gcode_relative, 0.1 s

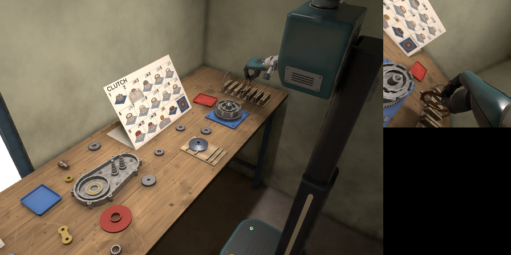R 376 -347 191, 32 -30 -90, 95 6 32, 0, tips 16 39 124, 24 52 126, 7 52 126, -10 42 56, -22 42 51. Base. Camera -135 881 861, 45 -65 -61, -81 -58 2

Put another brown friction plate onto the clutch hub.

G91 G1 X-0.9 Y11.2 Z-0.6 A0.9 B-3.8 C0.8 S0.0
